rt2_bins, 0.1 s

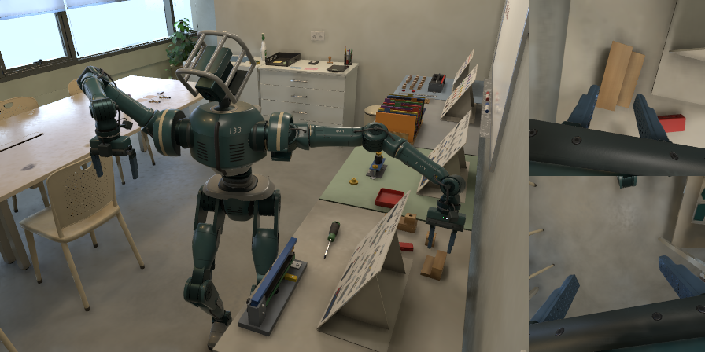R 390 -253 345, 0 0 -100, 0 100 0, 110. L 262 759 76, 24 -8 -97, -27 -96 1, 48. Base. Camera 1439 435 925, -87 -18 -46, -19 98 -3

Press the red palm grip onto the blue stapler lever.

0 128 128 128 128 128 128 0 124 123 128 120 135 155 143 128 128 128
